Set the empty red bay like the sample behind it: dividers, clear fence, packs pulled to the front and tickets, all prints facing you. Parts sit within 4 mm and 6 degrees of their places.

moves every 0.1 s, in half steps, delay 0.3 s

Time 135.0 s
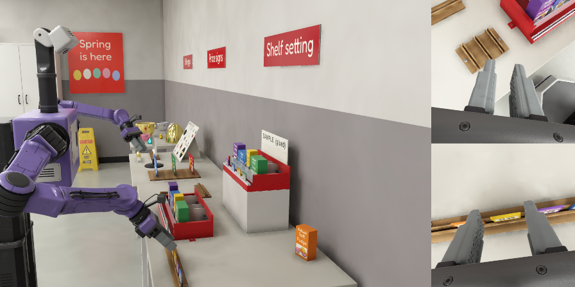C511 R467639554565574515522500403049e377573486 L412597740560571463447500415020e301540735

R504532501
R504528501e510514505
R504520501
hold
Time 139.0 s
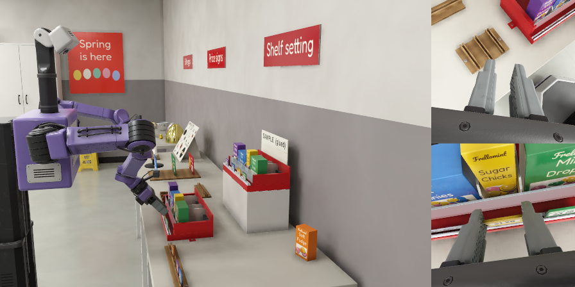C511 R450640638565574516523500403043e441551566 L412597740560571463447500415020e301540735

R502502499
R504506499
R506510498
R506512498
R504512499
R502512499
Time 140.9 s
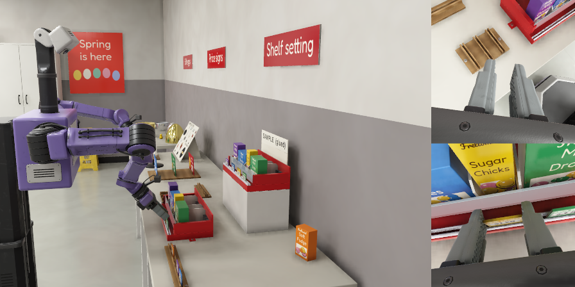C511 R451645637565574516523500403050e441554566 L412597740560571463447500415020e301540735

R487438456
R498450421
R513466392
R523484371
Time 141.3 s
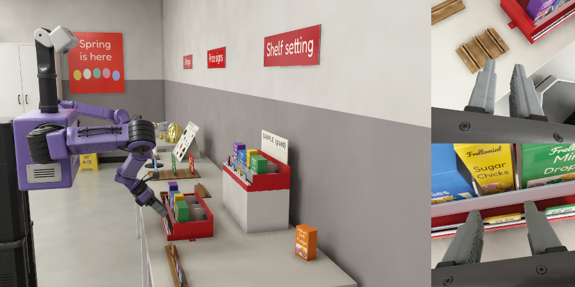C511 R450640636565574516523500403049e441550565 L412597740560571463447500415020e301541735

R527494363
R527502363
R528504365
R528508365e433494361
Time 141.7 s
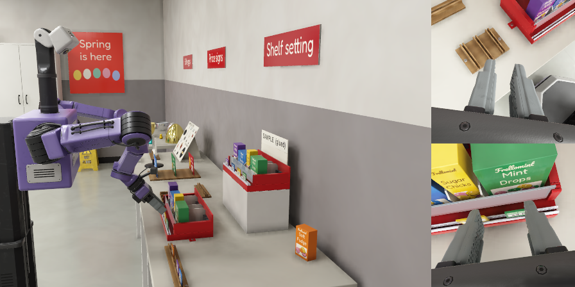C511 R451633621565574516523500403049e440543549 L412597740560571463447500415020e301541735

R529508364
R529508364
R530506366
R526506380
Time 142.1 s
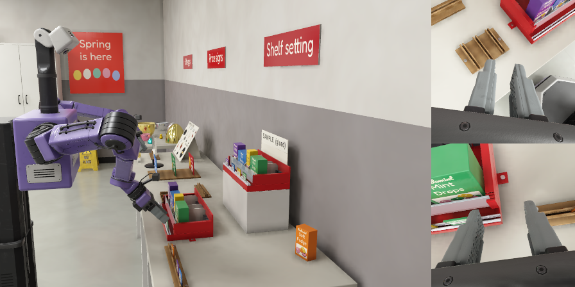C511 R456633598565574516523500403049e432541524 L412597740560571463447500415020e301541735

R521506398499502498500e385536406
R518506411e404524436
R520506411e435478469
R524506402500500500500e462428497
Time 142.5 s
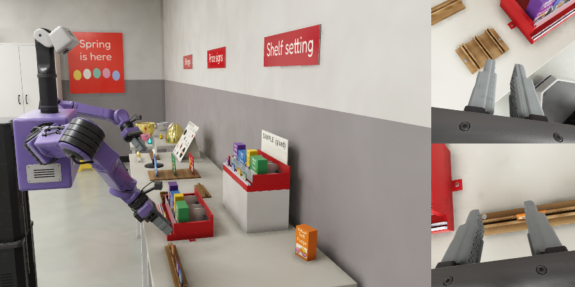C511 R461634575565574516524500403049e413543500 L412597740560571463447500415020e301541735

R524506389e483398520
R526506380e489402526
R521506392e493426525
R515504416e497450520
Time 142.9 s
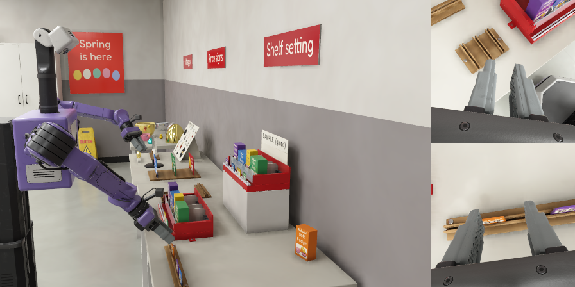C511 R465635560566573516524500403049e400542492 L412597740560571463447500415020e301541735

R510502447
R505500474
hold
hold
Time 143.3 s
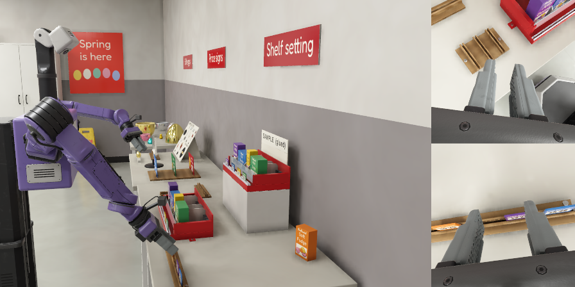C511 R469636542566574516524500403049e398529496 L412597740560571463447500415020e301541735

hold
R507518502500502500500e518512503
R514534504e533526505
R516542504
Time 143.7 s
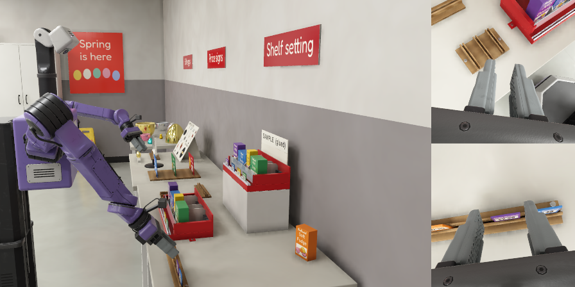C511 R469636539566574516523500403049e398527497 L412597740560571463447500415020e301540735

R513540502
R507536502
R505534503
R505532503
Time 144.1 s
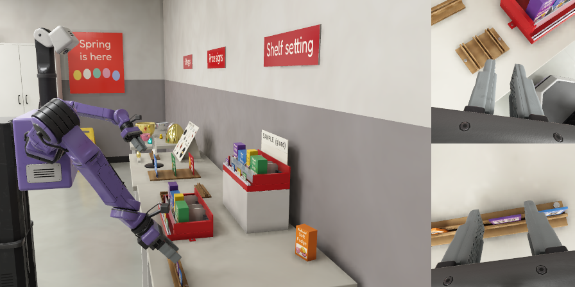C511 R471641540566574515522500403049e402530497 L412597740560571463447500415020e301540735

R506528500
R504520499
R502510499
hold
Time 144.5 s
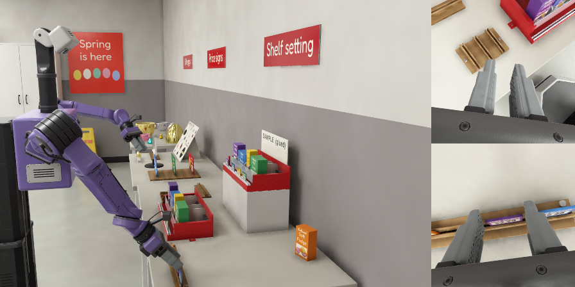C511 R472647540566574515522500403049e404537496 L412597740560571463447500415020e301540735

hold
hold
hold
R500500500500500500496
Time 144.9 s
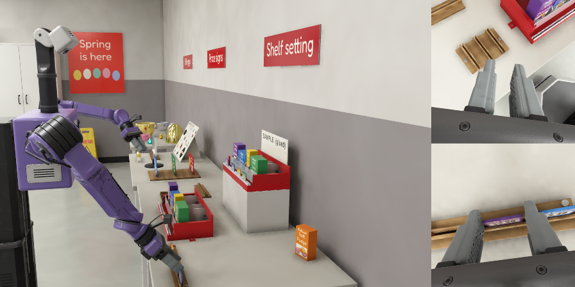C511 R473649540566574515522500403049e404540495 L412597740560571463447500415020e301540735

hold
hold
R500500500500500500496
hold
R500500500500500500496
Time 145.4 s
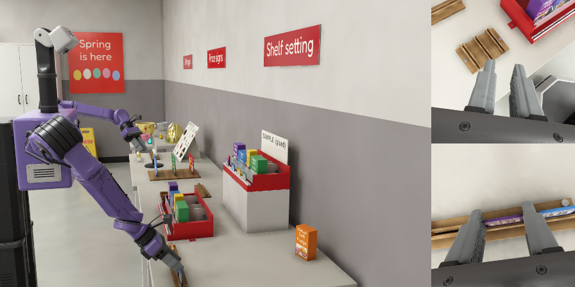C511 R473649540566574515522500403045e404540495 L412597740560571463447500415020e301540735

R498488501
R499468504
R495448524
R488440558
R479444592
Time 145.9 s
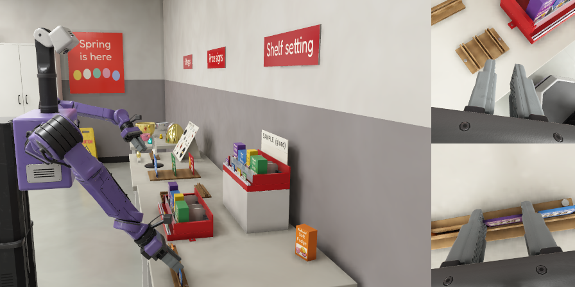C511 R473649540566574515522500403043e404540495 L412597740560571463447500415020e301540735

R475456615e553466553
R473470629e568482562
R471480636e579494573
R469486638e583500584
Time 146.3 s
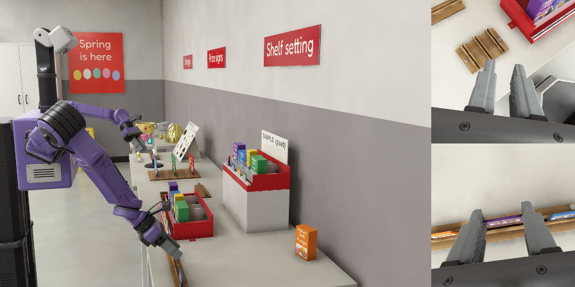C511 R471640548566574515522500402043e406531499 L412597740560571463447500415020e301540735

R467488639
R467488639
R467488639
R469488638
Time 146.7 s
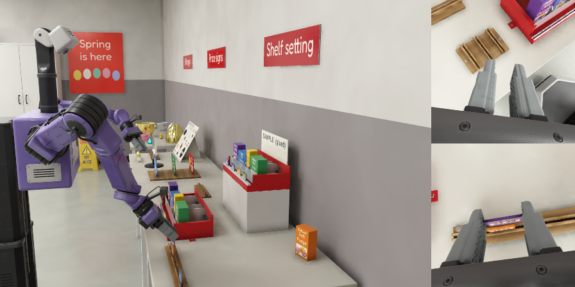C511 R466635569566574514522500402043e419528511 L412597740560571463447500415020e301540735

R469488638e551502633
R469488638e540504632
R469488638
R467488639
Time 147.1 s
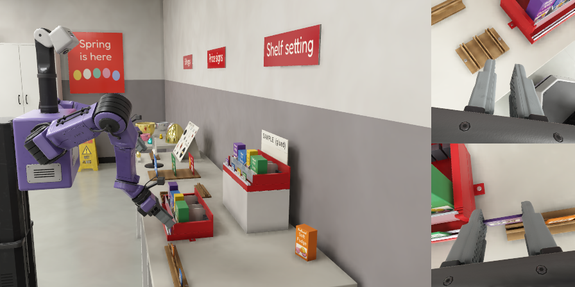C511 R461633593566574514522500402043e431529530 L412597740560571463447500415020e301541735

R467488639
R467488637
R469486636
R469486636e485518613
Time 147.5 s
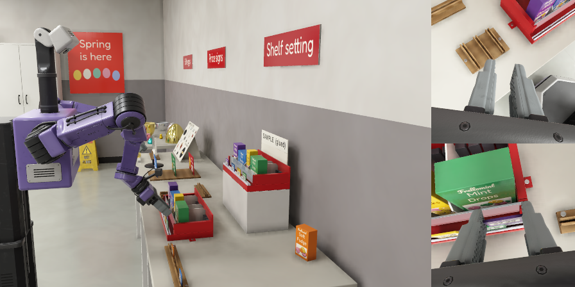C511 R456631616566574515522500402043e437530552 L412597740560571463447500415020e301540735

R469486638
R469488638
R469490638
R469498636
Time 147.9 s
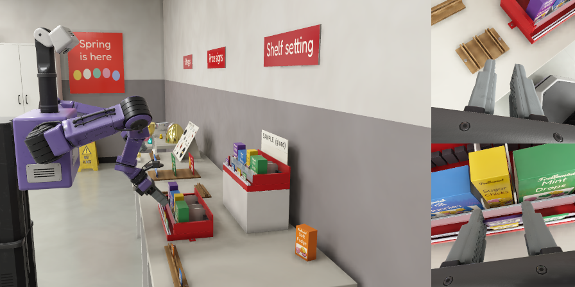C511 R450629639566574515522500402043e437533572 L412597740560571463447500415020e301540735

R468508634
R471528623e462576586
R476550605e469602567
R486564575e481612541 Le500500500
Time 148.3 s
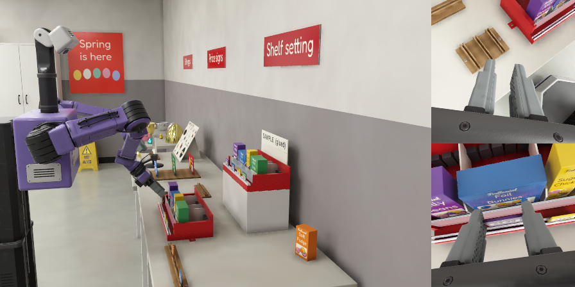C511 R445628662566574514522500402043e431538590 L412597740560571463447500415020e301540735

R493562542e489598520
R500546515e497566503
R501526502
hold
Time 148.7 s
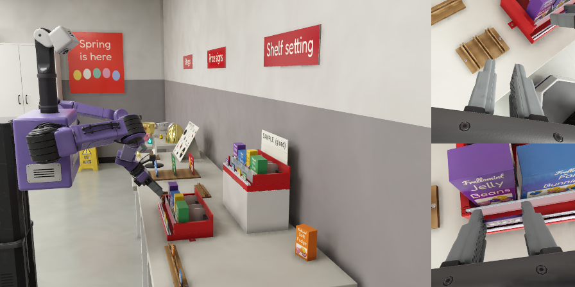C511 R440634681566574514522500402043e425553603 L412597740560571463447500415020e301541735

hold
hold
R502500499
R504504499
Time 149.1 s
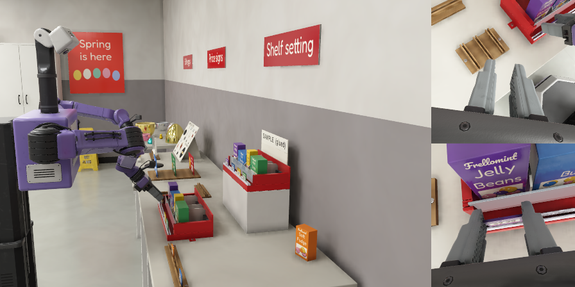C511 R440640683566574515522500403043e425561603 L412597740560571463447500415020e301541735

R504508499499500502500e504514491
R504512499e505524488
R502512499e504526491
R502514499
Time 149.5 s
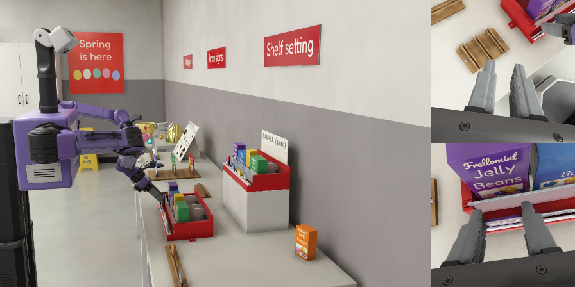C511 R440641683566574515522500403043e425562603 L412597740560571463447500415020e301541735

R502512499
R500514500
R500512500e499518496
R500510500
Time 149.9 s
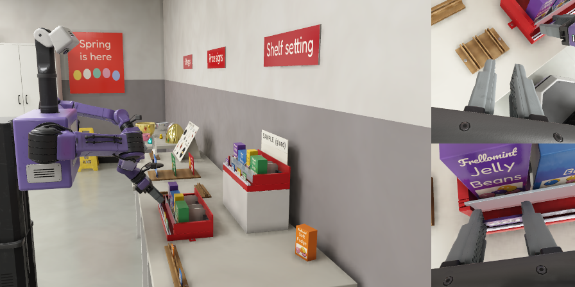C511 R441643683565574515522500403043e425565602 L412597740560571463447500415020e301540735

hold
hold
R500500500
hold
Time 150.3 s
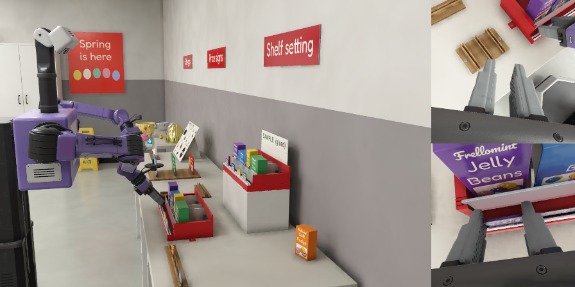C511 R441645683565574515522500403043e425568602 L412597740560571463447500415020e301540735

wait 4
R500500500500500500510
R500500500500498500506
hold
hold
R498492499
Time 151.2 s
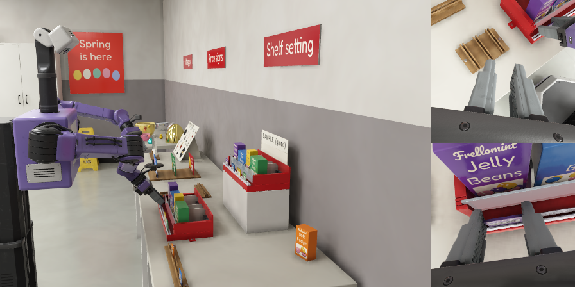C511 R441645683565574515522500403048e425568602 L412597740560571463447500415020e301540735

R491474496
R486454487
R485440471
R492440442
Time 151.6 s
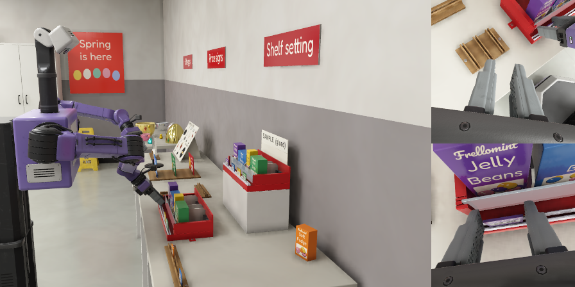C511 R441645683565574515523500403049e425568602 L412597740560571463447500415020e301540735

R503452410
R516470381500502500500
R526486366
R530496360
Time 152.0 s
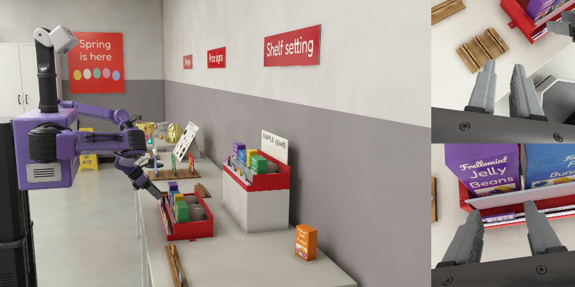C511 R438636679565574516524500403049e429561598 L412597740560571463447500415020e301540735

R532502358
R532504358
R532504360
R532506360
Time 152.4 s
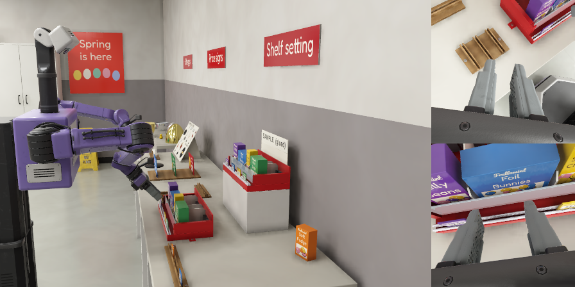C511 R442632659565574516523500403049e437554582 L412597740560571463447500415020e301540735

R532506360499500498500
R532508360e488476364
R530506360
R530506360
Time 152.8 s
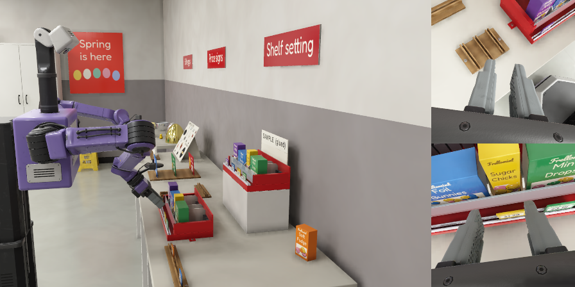C511 R447632636565574516523500403049e442550560 L412597740560571463447500415020e301540735

R530504360
R531504362
R531504362
R531506362
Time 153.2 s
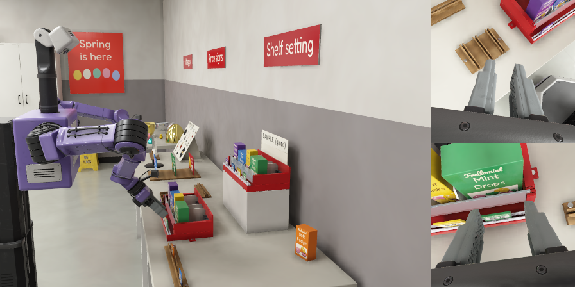C511 R453634612566574516524500403049e438547536 L412597740560571463447500415020e301540735

R531506362
R529506363
R528504367
R528504373e296620407
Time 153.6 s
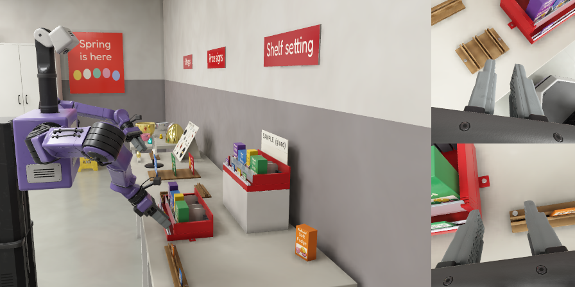C511 R459634589566574516524500403049e424547510 L412597740560571463447500415020e301540735

R528506375e296632442
R527506369e320606475
R528506361499502498500e357562494
R530504358
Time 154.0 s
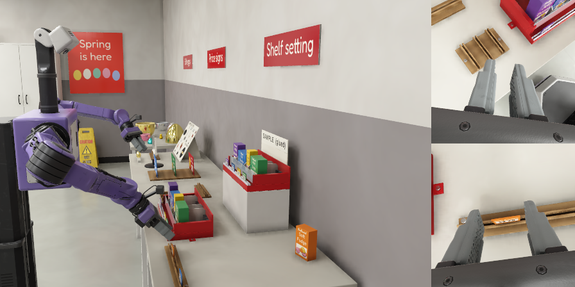C511 R464635566566574516524500403049e395558489 L412597740560571463447500415020e301540735

R529504364
R527504378499500498500
R523502406
R517502435
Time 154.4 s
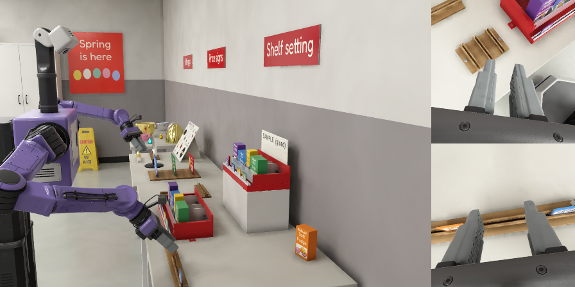C511 R469636544566574516523501403049e369572486 L412597740560571463447500415020e301540735

R509500466
hold
hold
hold
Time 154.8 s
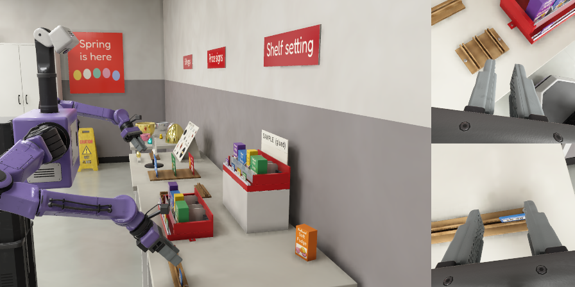C511 R473636527566573516523500403049e363571486 L412597740560571463447500415020e301540735

R504516501500502500500
R509534502
R511542501
R509540502
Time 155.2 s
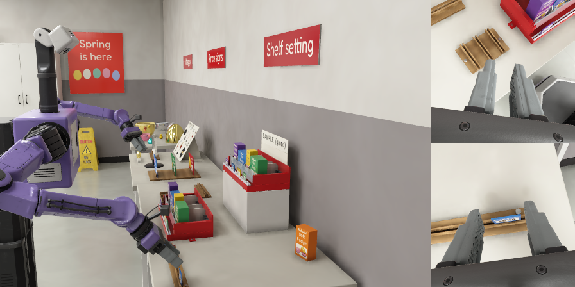C511 R473637525566573516523500403049e363571485 L412597740560571463447500415020e301540735

R507536502
R504534501
R504532501
R506528500
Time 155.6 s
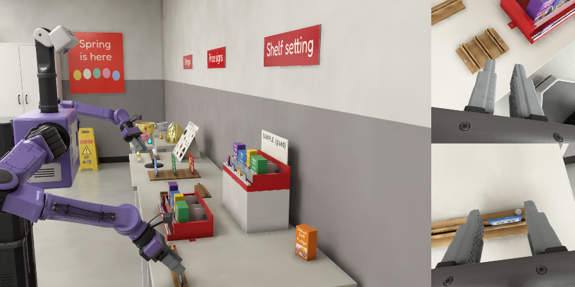C511 R475643525566573516522500403049e367571485 L412597740560571463447500415020e301540735

R504520501
hold
hold
hold
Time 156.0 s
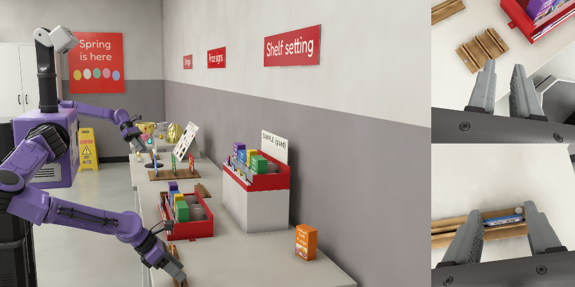C511 R476648525566573515522500403049e370572486 L412597740560571463447500415020e301540735

hold
R500500500500500500496
hold
hold
R500500500500500500496
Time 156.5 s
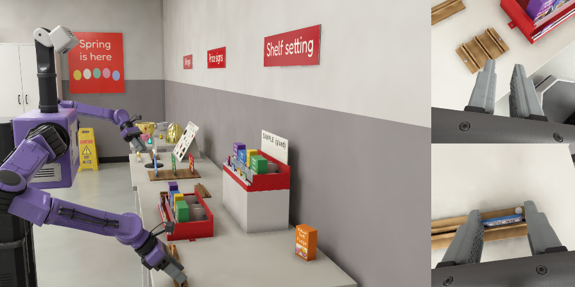C511 R476649525567573515523500403049e371572486 L412597740560571463447500415020e301540735

hold
R500500500500500500496
R498488501
R499466504
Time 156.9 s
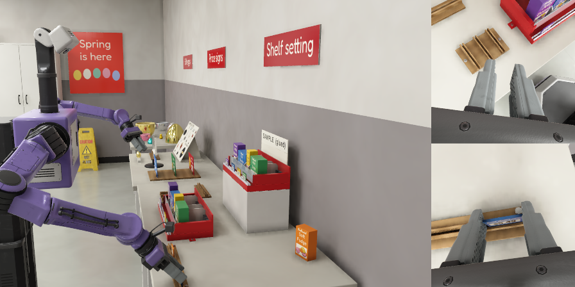C511 R476649525567573516523500403044e371572486 L412597740560571463447500415020e301540735

R495448524
R488440558
R479448592
R476458617
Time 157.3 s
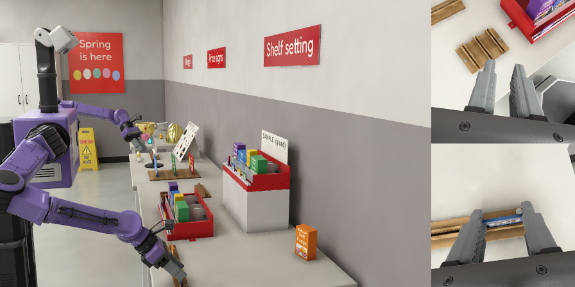C511 R476646526567573516523500403043e370572485 L412597740560571463447500415020e301540735

R473472631
R473480637
R472486635
R473488631500500500500e683376536
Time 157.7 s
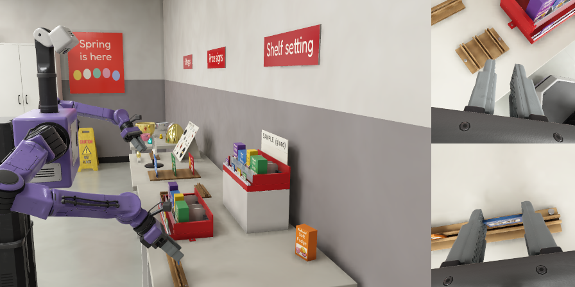C511 R473638541567573515522500403043e370572486 L412597740560571463447500415020e301540735

R472490627e698360572
R470492634e691386605
R468492640e667428623
R466492643e643458634
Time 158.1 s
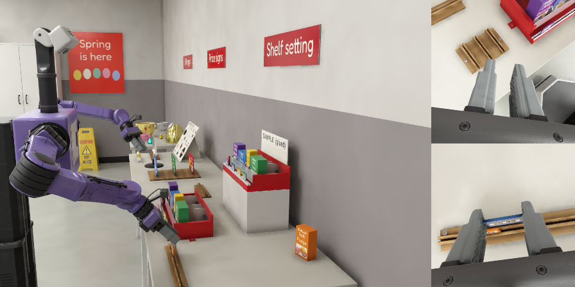C511 R468635563567573515522499402043e391561487 L412597740560571463447500415020e301540735

R466492643
R468490640
R468490640
R469490638
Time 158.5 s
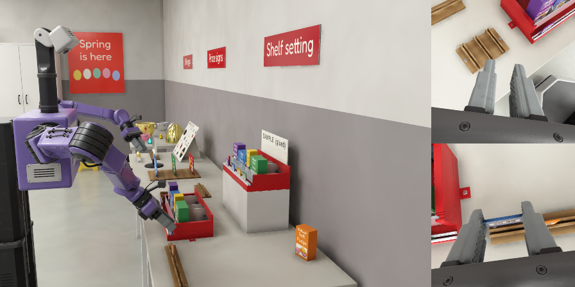C511 R463634586567573514522499402043e421546506 L412597740560571463447500415020e301540735

R467490639
R469490638
R467490639
R469490636
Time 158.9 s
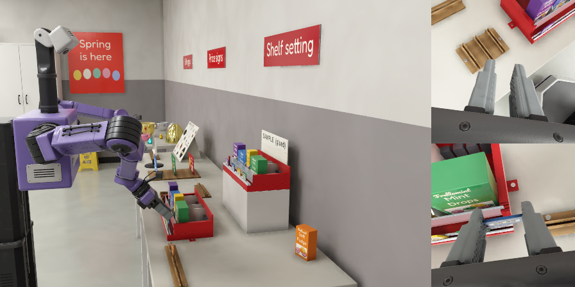C511 R458632609567573515522500402043e436544531 L412597740560571463447500415020e301540735

R469494636
R469500636
R471514631
R474532618
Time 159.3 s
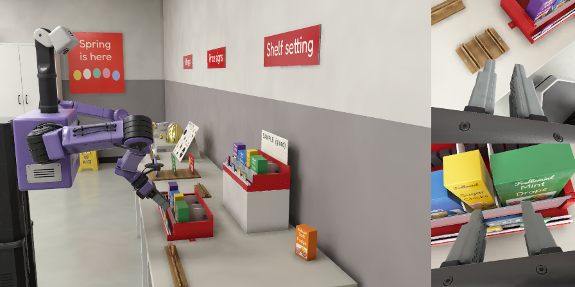C511 R453631632567573515522500402043e441546555 L412597740560571463447500415020e301540735

R479544592
R487548556
R495538526
R500524506
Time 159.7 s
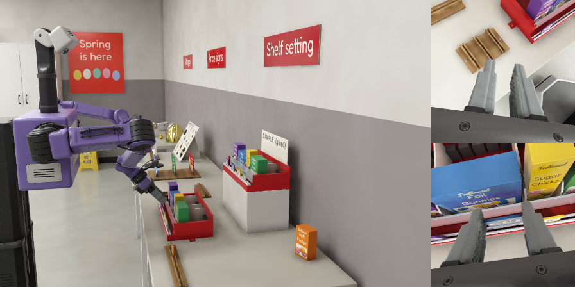C511 R448634654567573514522499402043e439551576 L412597740560571463447500415020e301540735

hold
hold
hold
hold
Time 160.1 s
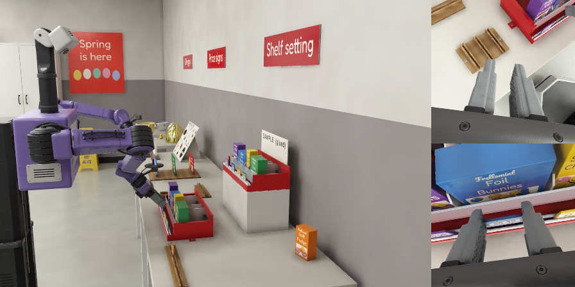C511 R446640659567573515522500403043e437557583 L412597740560571463447500415020e301540735

R500504500
R500508500501500502500
R500512500
R501512498
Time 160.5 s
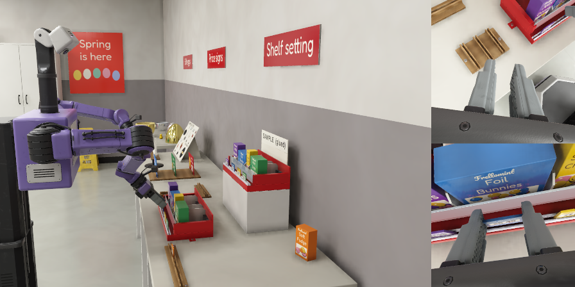C511 R446640659567573515522500403043e437558583 L412597740560571463447500415020e301540735

R501512498499500502500
R502510499
R500510500
R500512500
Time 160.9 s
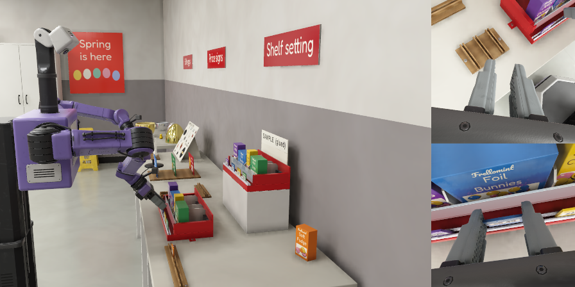C511 R446642659566574515522500403043e437559583 L412597740560571463447500415020e301540735

R500512500
R500512500
hold
hold
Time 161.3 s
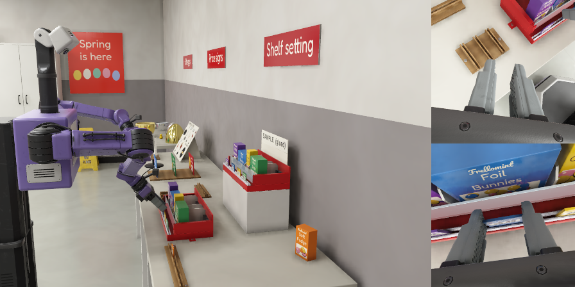C511 R446644659565574515522500403043e437560583 L412597740560571463447500415020e301540735

hold
hold
R500500500500500500510
R500498500500500500506
R495482497
